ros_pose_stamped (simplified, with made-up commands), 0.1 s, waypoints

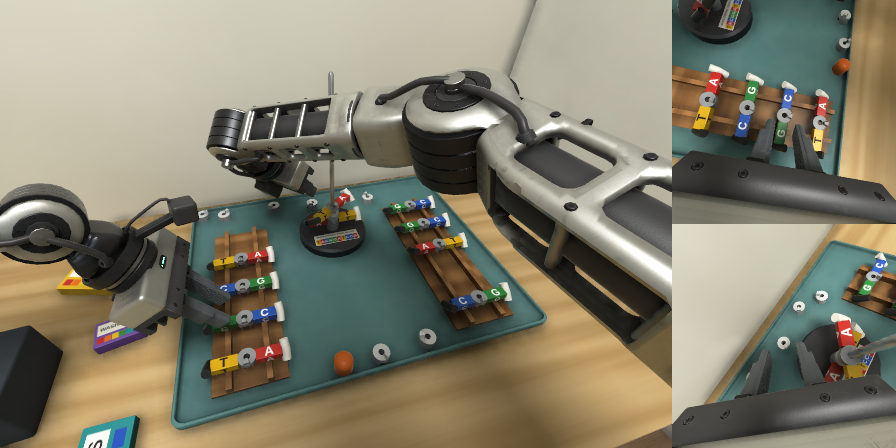R 626 -55 81, 46 -44 -77, -68 -73 1, 34. L 384 89 69, 3 -51 -86, -100 -5 0, 26. Base. Head -12 42. Camera 122 -17 428, 73 -16 -66, -21 -98 0
right_pose: {position: {x: 0.6259, y: -0.0553, z: 0.0812}, orientation: {x: 0.875, y: -0.345, z: 0.316, w: 0.128}}
right_gripper: {position: 0.0345}
left_pose: {position: {x: 0.3843, y: 0.0894, z: 0.0688}, orientation: {x: 0.699, y: -0.664, z: 0.194, w: 0.182}}
left_gripper: {position: 0.0257}
base: {forward: 0.0000, left: 0.0000, turn_left: 0.000}
head: {pan: -0.210, tilt: 0.726}

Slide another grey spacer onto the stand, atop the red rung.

right_pose: {position: {x: 0.6524, y: -0.0752, z: 0.0572}, orientation: {x: 0.872, y: -0.347, z: 0.319, w: 0.128}}
left_pose: {position: {x: 0.3842, y: 0.0891, z: 0.0695}, orientation: {x: 0.701, y: -0.661, z: 0.194, w: 0.185}}
base: {forward: -0.0001, left: 0.0000, turn_left: 0.000}
head: {pan: -0.212, tilt: 0.722}
